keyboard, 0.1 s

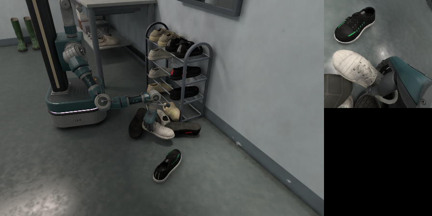R -34 947 1153, 14 94 30, -42 33 -84, 56, tips 24 7 126, 22 79 127, 4 76 127, -12 70 122, -28 71 109. Base. Camera 1057, 1 57 82, 100 -2 0

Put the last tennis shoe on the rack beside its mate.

> a8 r11 s5 x15
